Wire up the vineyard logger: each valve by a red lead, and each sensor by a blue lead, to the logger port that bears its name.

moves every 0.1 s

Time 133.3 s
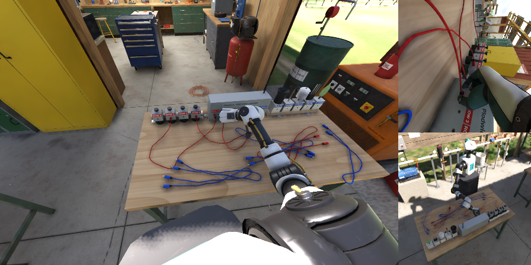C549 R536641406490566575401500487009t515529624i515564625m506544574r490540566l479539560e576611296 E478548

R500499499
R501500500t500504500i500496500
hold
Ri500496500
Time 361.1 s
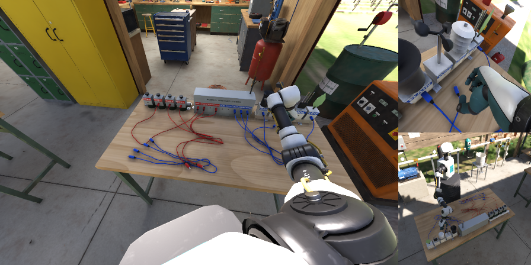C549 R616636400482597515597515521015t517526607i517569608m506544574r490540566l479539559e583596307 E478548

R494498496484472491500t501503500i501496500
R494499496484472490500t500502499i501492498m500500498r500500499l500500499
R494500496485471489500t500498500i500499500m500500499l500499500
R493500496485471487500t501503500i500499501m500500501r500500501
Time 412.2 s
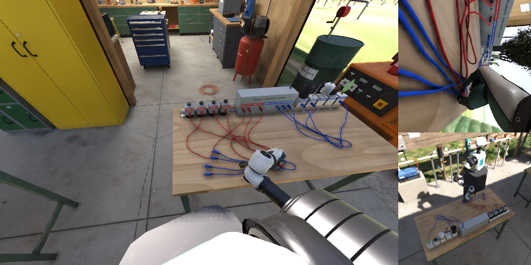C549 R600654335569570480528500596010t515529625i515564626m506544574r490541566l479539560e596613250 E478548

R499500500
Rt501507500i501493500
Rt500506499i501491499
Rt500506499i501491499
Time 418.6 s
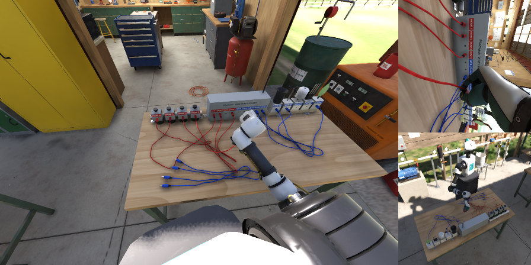C549 R571630382564568535452501588000t513542623i520550624m507545563r490543556l478541551e581619276 E478548

R489515512500464501500i499484493
R487513512500465501500t504512496i499489495
R485512512500466501500
R483511512500467501500
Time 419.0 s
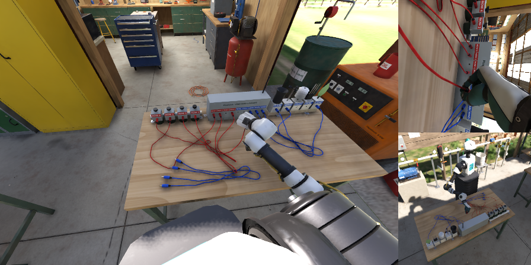C549 R566636388543568559419500558000t511542623i518550624m507545562r490543556l478541551e596609274 E478548

R482509512500470501500
R482507512500473500500
R482505513500475500500
R482505514499476500500
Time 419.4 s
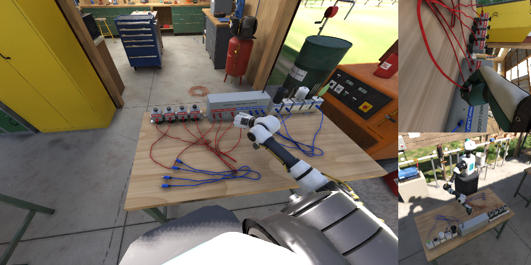C549 R558639393520568570404501527000t511542623i518550624m507545562r490543556l478541551e598605278 E478548

R481504516499477500500
R479503519500478500500
R476503522500479501500
R476502524500481501500i501488495
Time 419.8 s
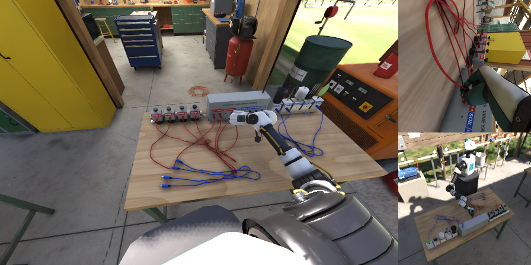C549 R550641401500569573400500499000t512542623i518550624m507545562r490543556l478541551e591606288 E478548

R478501525500487500500
R482501523
R488500515500498500500
Rt505511496i502490496
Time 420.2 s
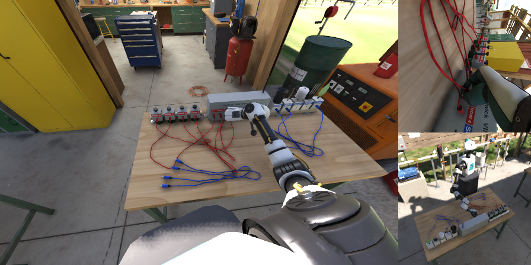C549 R544642408493569572400500490000t511542623i517550624m507545562r490543556l478541551e579608299 E478548

Rt504506498i501495498
Rt504504499i500496499
R500498498i500496499m500500501
hold
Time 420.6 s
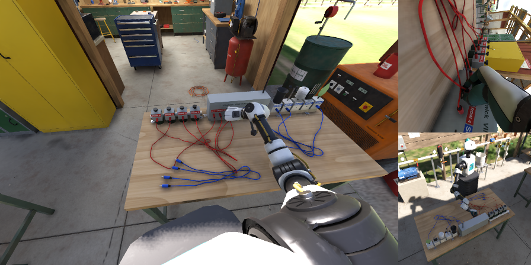C549 R544642409493569572400500490000t512541623i517551625m507545563r490543556l478541551e578608299 E478548

Ri501495498
R499498498t504506499r500500501
R500497497
hold
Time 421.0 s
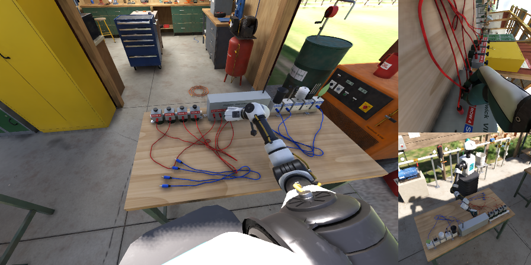C549 R544642408493569572400500490000t512541624i517551625m507545563r490543557l478541551e578608299 E478548

hold
hold
R503498486
R507499474m500500501
R514501463t503505499l501500501
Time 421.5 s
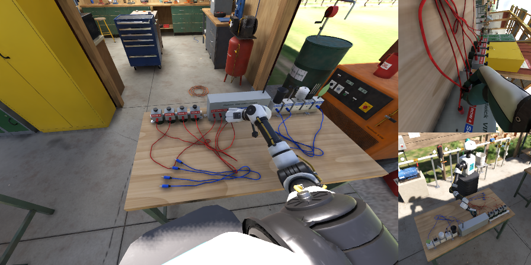C549 R546642404493569572400500491000t512541624i517551625m507545564r490543557l478541551e584607294 E478548

R519503462i500496499m500499501
R526508463m500499501r500499501
R529514466
R529518472m500500501l500499501
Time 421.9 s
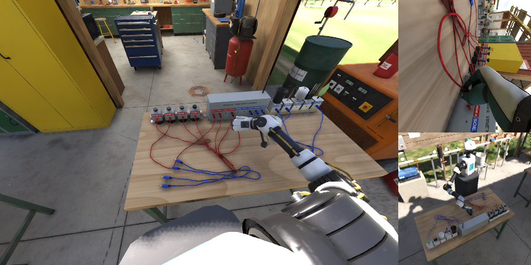C549 R555645391493569572400500491000t512540624i517552625m507544565r490542558l479541552e601598284 E478548

R525520479m500500501r500500501
R519518487i501495498
R512514492m500500501
R505508497
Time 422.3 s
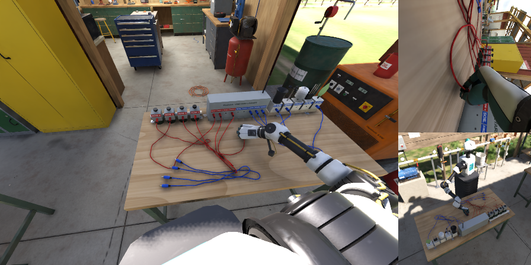C549 R563652385493569572400500491000t513540624i517552625m507544566r490542559l478540553e607592280 E478548

R501503499t502504499i500497499
Rt501501500i500499500
Rt500499500i500501500m500500499
Rt500497500i500503500
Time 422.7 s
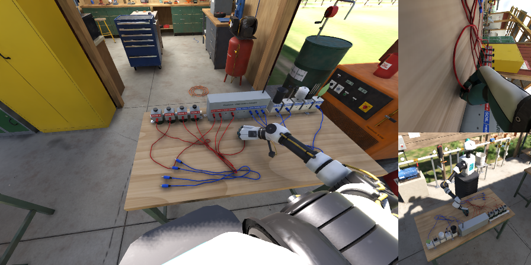C549 R563654384493569572400500490000t513539624i517553625m507544566r490542559l478540553e607592280 E478548

Rt500495500i500505500
Rt501489500i498513500m500500502r500499503l500499502
Rt502491500r500499505l500499504
Rm500497505
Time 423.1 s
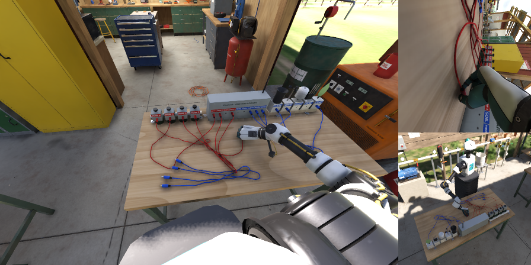C549 R563654384493569572400500490008t513530624i515563625m507544567r490541562l478539555e607593280 E478548

Ri499502500m500498504r500499503l500500503
Rm500499504r500500502l501500502
Rr500500502
Rl501500501
R499498499i500499500m499501502l500500501
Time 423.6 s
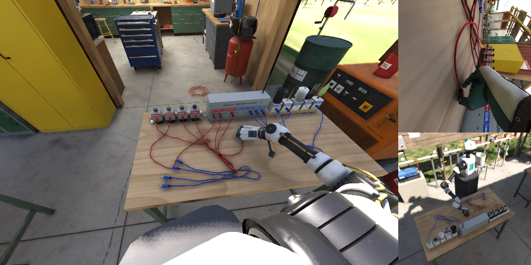C549 R563654384493569572400500490011t514528624i515566625m507542572r490541566l479539559e607593280 E478548

R499493497
R499486494
R500477489m500501501
R501472484
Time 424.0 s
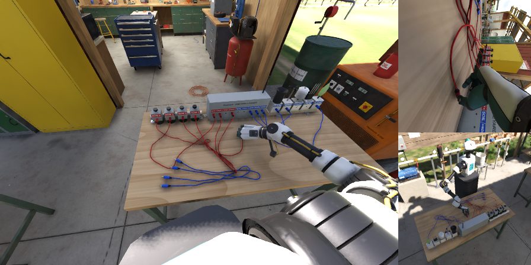C549 R563650382493569572400500491011t514528624i515565625m506543573r490541566l478539559e611585280 E478548

R500476484
R499484488
R499491492
R500492492
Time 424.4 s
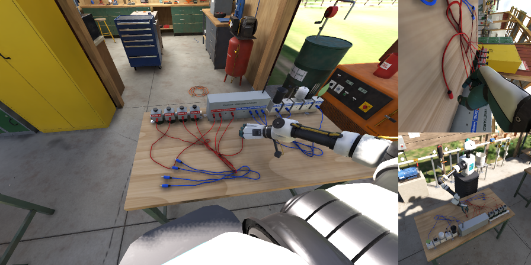C549 R564643378493569573400500490011t514528624i515565625m506543574r490541566l478539559e616562286 E478548

R500492492
R499491495
R498493497
hold
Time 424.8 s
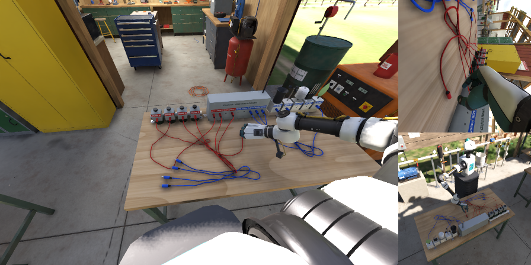C549 R564641376493568573400500491011t514528624i515565625m506543574r490541566l478539559e614552291 E478548

hold
R499498499
hold
hold
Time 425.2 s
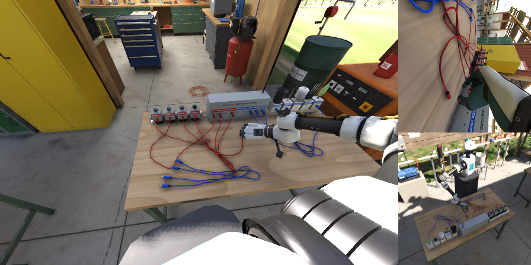C549 R564641376493569572400500490011t514528624i515565625m506543574r490541566l478539559e614551291 E478548

R501504499499501499500
R501507502499503499500t501505499i501496499m500500499r500500499
R499507505500504500500t500502500i500499500m500500501r500499500
R498505507501504501500t501505499i501495499m500500499r500500499l501500499
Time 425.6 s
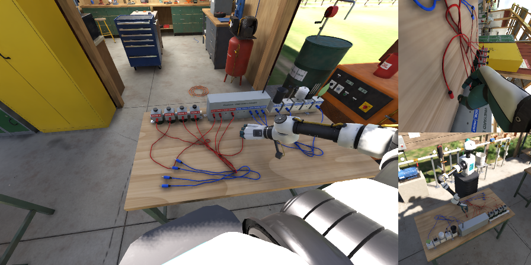C549 R564643377495569572400500493007t515531624i516563625m506543573r490540565l478539559e615558288 E478548

R498505507501504500500t500498501i499501501m500500501r500500501l501500500
R499506508500504500500
R498508509500505500500l500500501
R499509510500506500500t500499500
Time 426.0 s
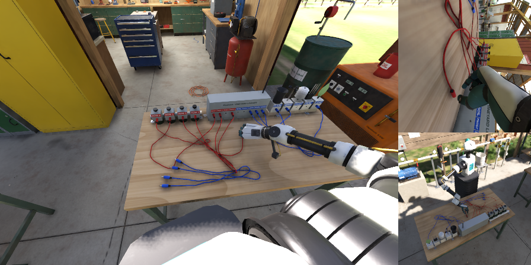C549 R564646380498569572400499498009t515530625i515564626m506543574r490540566l479539559e615574281 E478548

R498511510500506499500
R499508508500505499500
hold
R499500501
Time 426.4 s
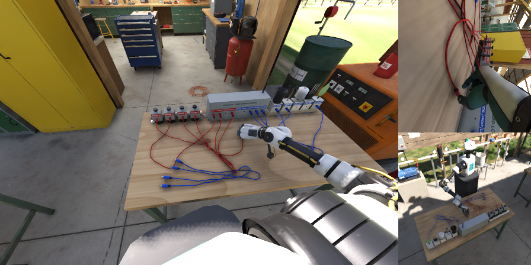C549 R564650383503570572400500505009t515529625i515564626m506543574r490540566l479539560e611587277 E478548

hold
R499499499
R499499499
R499504501
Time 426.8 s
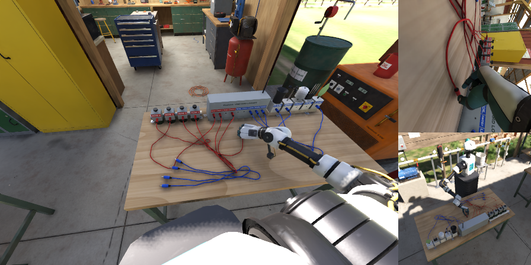C549 R565650383503570572400500505009t515529625i515564626m506543574r490540566l479539560e611588277 E478548

R499509502
R499510502
R498507500
R498503500
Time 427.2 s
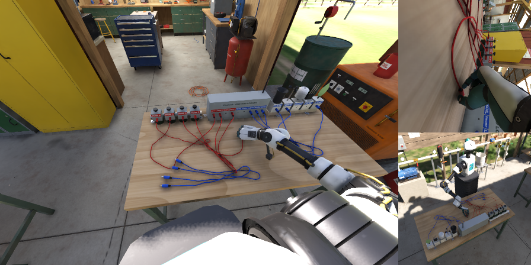C549 R565653384503570572400500505009t515529625i515564626m506543574r490540566l479539560e608593277 E478548

hold
hold
R499499499t501506500i501493500
hold
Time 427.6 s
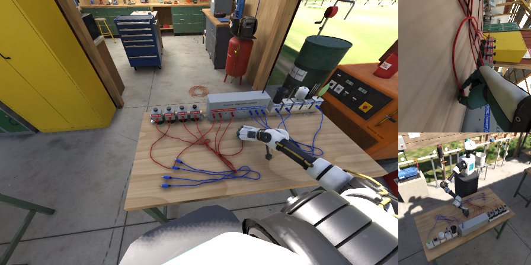C549 R565654384503569572400500505006t515532625i515562626m506543574r490540566l479539560e608593277 E478548

Ri501492500
Rt500505500i501492499
Rt500505499i501493498r500500499
Rt501511496i502487495m500500497r500500497l500500498
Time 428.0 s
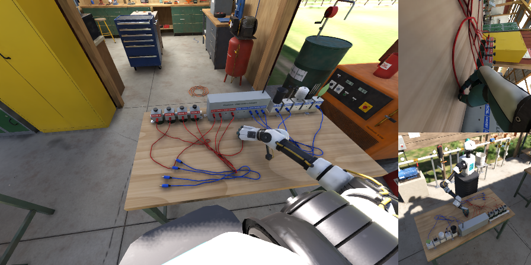C549 R565654384503569572400500505002t515534625i516559627m506543574r490540566l479539560e608593277 E478548

Rt502517493i503482492l501500497
Rm500500497r500500497
Rt501517494i503482493m500500497r500500497l501501497
Rm500500497r500500497
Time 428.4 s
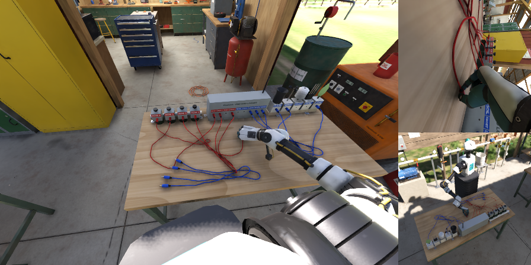C549 R565654384503569572400500505001t515535624i516558626m506544570r490540562l479540556e608593277 E478548

Rm500500497r500500497l500500498
R499498500t502517494m500500497r500500497l500500498
R499497500
R499493500m500500497r500501497l500501498
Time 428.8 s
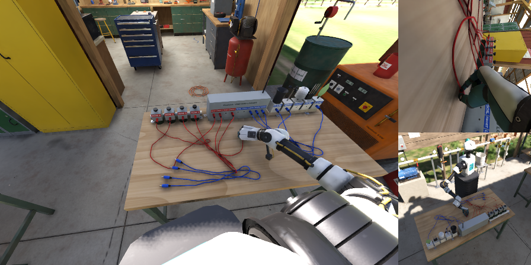C549 R565653384503570572400500505001t515535624i516558626m506544567r490540559l479540553e608593277 E478548

R498488501t501512497i502487496m500500497l500501498
R495481509t501508498i501491497m500500497
R492475519500499499500m500501498r500501499l500501499
R487469534501498499500r500502499
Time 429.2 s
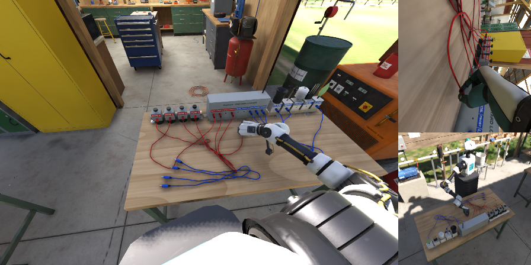C549 R563646388503570572400500504002t515534625i516558626m507545564r490542557l478541552e607592279 E478548

R484468539500496500500
R489470522500493500500
R496476497500490500500
R491490487500489500500t501510497
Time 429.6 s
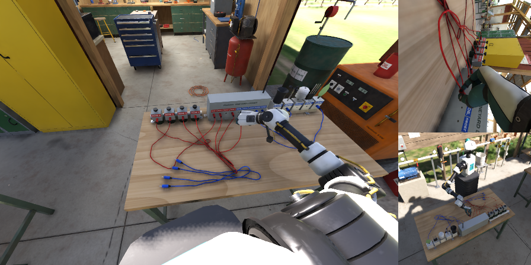C549 R560637394496569572400501494002t515534624i516558626m507545564r490543556l478542551e604593286 E478548

R476502495500491500500t501509497
R465508516500494501500
R463507533500497500500
R470504538
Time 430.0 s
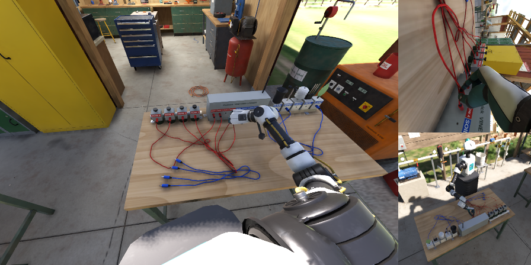C549 R548639401490569571401500486002t515534624i516558626m507545564r490543556l478542551e591603292 E478548

R479503530t502511497i502489497
R491500516t500508498i502490497
R497498505501500500500
R501498499
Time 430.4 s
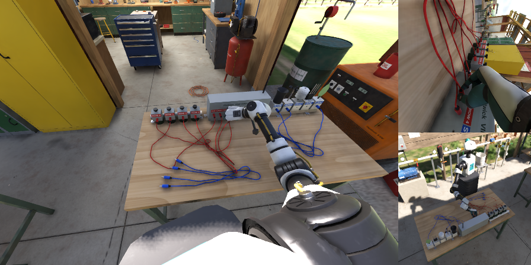C549 R544640407490569571401500486003t516533624i516558626m507545564r490543556l478542551e580606299 E478548

hold
hold
R498498501501501500500
R498497502502502500500t501513496i502487495
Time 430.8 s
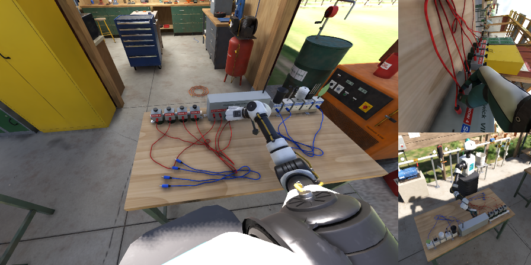C549 R544640408491569572401500487003t516533624i516557626m507545564r490543556l478542551e580607299 E478548

R498497503502502500500t501514496i502486495
R499498503t501515496i502486495
R499498504m500500499
R499498503
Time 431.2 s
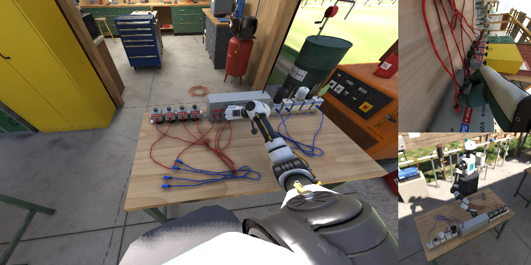C549 R544640410492568573401500488002t516534625i516557626m507545563r490543556l478542551e578607300 E478548

R499498502
hold
Rt501515495i502484494
Rt501518493i503481492
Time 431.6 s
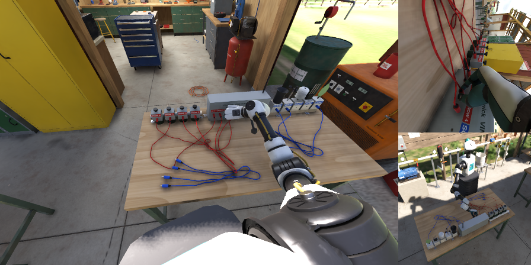C549 R544640410492568573401500488002t516534625i516557626m507545563r490543556l478542551e578607301 E478548

Rt502521492i504478491
R499498501t502525490i504475488
R498499503t502522491i504478490l500500499
R498499505t502525490i505475489
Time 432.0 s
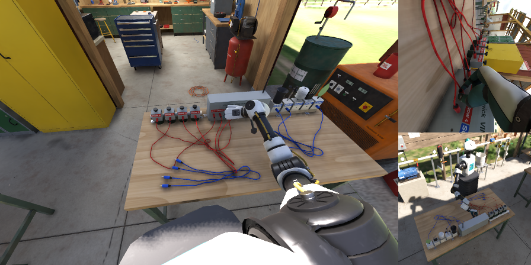C549 R544640410491568573401500488001t516534624i516557626m507545563r490543556l478542551e577607301 E478548

R499499506t503527488i505473487
R500498506t502529488i505472486
hold
Rt502528488
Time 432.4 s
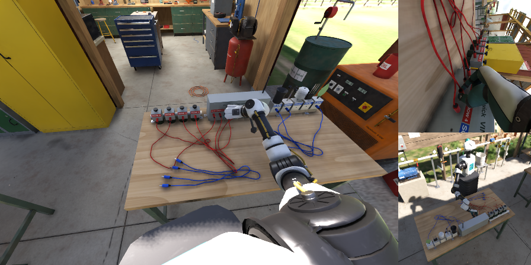C549 R544640412491568573401500488001t516535624i516557626m507545563r490543556l478542551e576606303 E478548

hold
hold
R499498501
R499498498t501522492i504478491
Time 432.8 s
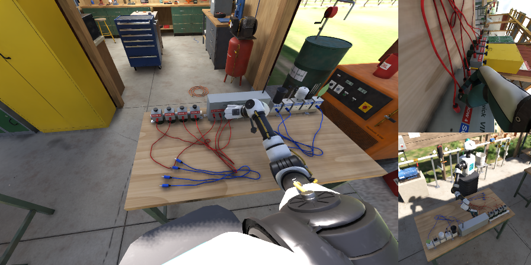C549 R544640411491568573401500488001t516535624i516557626m507545563r490543556l478542551e576606303 E478548

R499498498t500508498i501492498
Rt500499500i500501500
Rt501497500i500503500
Rt501495499i500505499
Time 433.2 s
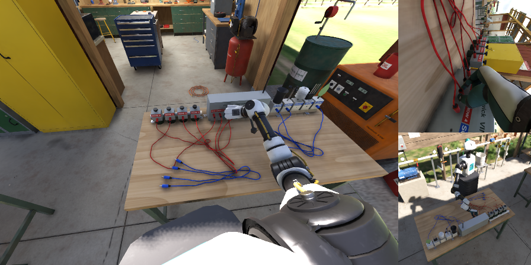C549 R544640411492568573401500488005t516532625i516559626m507545563r490543556l478542551e577607301 E478548

Rt499495499i499506499m500499505r500499502l501499504
Rt499498500m500499504r500498506l500499503
Ri500502500m500499508r500499504l501498506
R500499497m500500504l500499502
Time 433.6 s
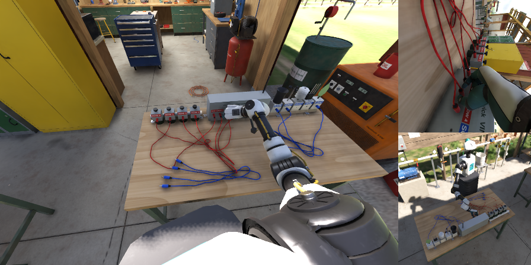C549 R544640411492568573401500488010t516529624i515565625m507543569r490541561l478540555e577607301 E478548

R500499494501499500500i500499500m500501504r500500502l500500502
R501500491502499500500m500500502l500500502
R501500490502499500500m500500502
R501501489502499501500m499500502r500500502
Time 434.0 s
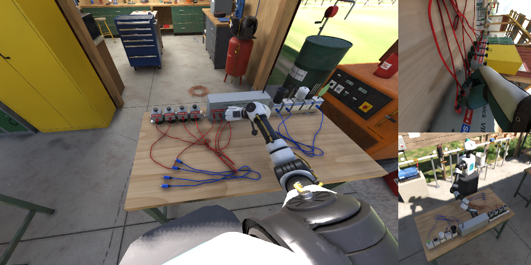C549 R544641408491566574401500487010t516529625i515564625m507544572r490541563l478540557e579607299 E478548

Rm499500502l500500502
R500499496501499500500r500500502
hold
Rm500500501r500499501l501499501
Rr500499501
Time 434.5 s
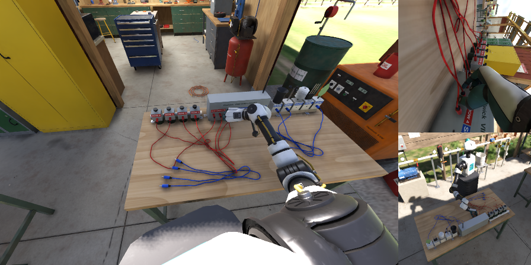C549 R544641407490566575401500486009t516529625i515564625m506543574r490541565l479539560e581607297 E478548

R500497499
R500497500
R499496501t499505500i500496500
hold
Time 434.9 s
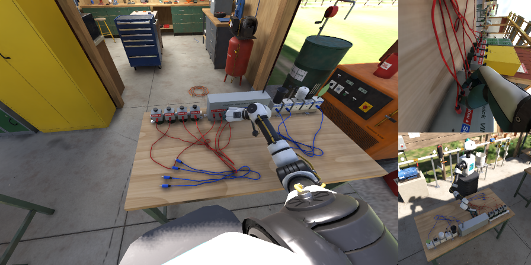C549 R544641408490566575401500486006t515531625i515562625m506543574r490540566l479539560e581607298 E478548

Rt499505500i500496500
Rt500505500i500496500
Rt500505500i500496500
Rt500505500i500496500
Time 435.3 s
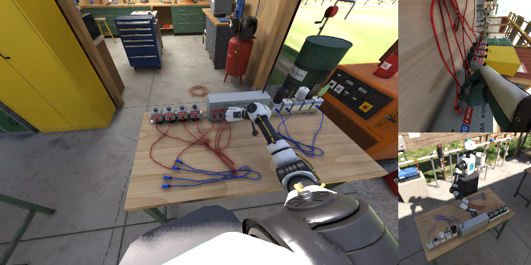C549 R544641408490566575401500486000t515537625i516558625m506544574r490540566l479539560e581607298 E478548

Rt500501500i501495500
Rt500503499i500497499
Rt501508497i501493497m500500498r500500499l500501498
Rt501514495i502490495m500500497r500500497l501500497
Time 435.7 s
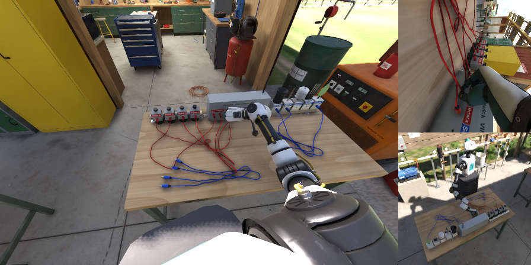C549 R544641408490566575401500486000t515538624i516556625m506544573r490540565l479539559e581607298 E478548

Rt501514495i502489496l501500497
R499498500t501509497i502492497m500500497r500500497l501500497
R499498502t500506499i500495499m500500497r500500497
R499498504m500500497l500500498
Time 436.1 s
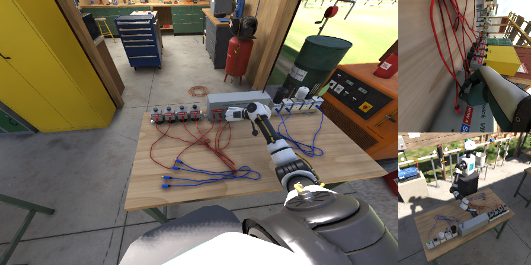C549 R544641408490566575401500486000t516539625i516556625m506544570r491540561l479539555e580607299 E478548

R499498507t500506498i500494498m500500497r499501497l500501498
R499497510t500508497i501493497m500500497
R499497512m500500497
R499497513i501493498r500501499l500501499
